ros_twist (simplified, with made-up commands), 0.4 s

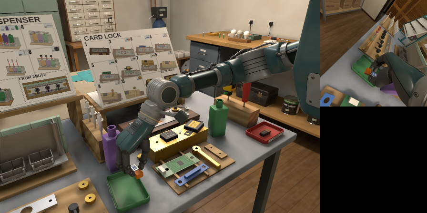R 362 300 872, 0 1 -100, -11 99 1, 15, tips 15 31 124, 23 61 126, 7 61 125, -10 41 56, -22 41 52. Camera -85 472 1288, 78 -44 -44, -50 -87 -1

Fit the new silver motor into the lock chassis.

twist: {linear: {x: 0.001, y: -0.125, z: 0.031}, angular: {x: 0.00, y: -0.01, z: 0.70}}
gripper: {position: 0.001}
thumb: {thumb_x: 0.000, thumb_y: 0.000, thumb_z: 0.000}
index: {index_x: 0.000, index_y: 0.000, index_z: 0.000}
middle: {middle_x: 0.000, middle_y: 0.000, middle_z: 0.000}
ring: {ring_x: 0.001, ring_y: 0.004, ring_z: -0.002}
little: {little_x: -0.001, little_y: 0.003, little_z: -0.002}
